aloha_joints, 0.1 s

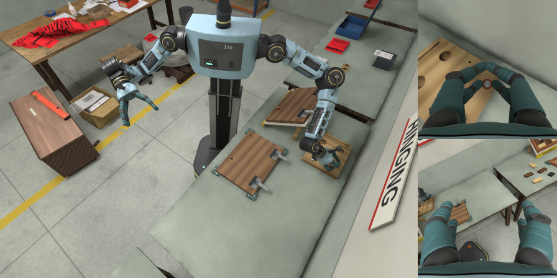R joints 6 41 23 127 -96 83 -98, 467 -257 415, 58 63 -51, 62 -75 -22, 112, tips 19 -66 131, 19 66 131, -19 66 131, -19 -66 131. L joints 10 73 -49 88 23 -80 -139, 326 628 84, -8 76 -64, 99 11 0, 0, tips 19 4 131, 19 -8 131, -19 -16 131, -19 16 131. Torso joints 845. Base. Camera 983 154 1067, -56 -15 -81, -21 98 -3
[0.173, 1.268, -0.847, 1.540, 0.402, -1.398, -2.434, 0.00, 0.019, 0.004, 0.131, 0.019, -0.008, 0.131, -0.019, -0.016, 0.131, -0.019, 0.016, 0.131, 0.100, 0.719, 0.401, 2.212, -1.674, 1.452, -1.713, 1.00, 0.019, -0.066, 0.131, 0.019, 0.066, 0.131, -0.019, 0.066, 0.131, -0.019, -0.066, 0.131, 0.845, 0.000, 0.000, 0.000]

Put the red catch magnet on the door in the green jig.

[0.150, 1.284, -0.879, 1.746, 0.321, -1.481, -2.391, 0.00, 0.019, 0.001, 0.129, 0.019, -0.003, 0.129, -0.019, -0.010, 0.129, -0.019, 0.010, 0.130, 0.100, 0.719, 0.401, 2.211, -1.674, 1.452, -1.713, 1.00, 0.019, -0.066, 0.131, 0.019, 0.066, 0.131, -0.019, 0.066, 0.131, -0.019, -0.066, 0.131, 0.845, 0.000, 0.000, 0.000]
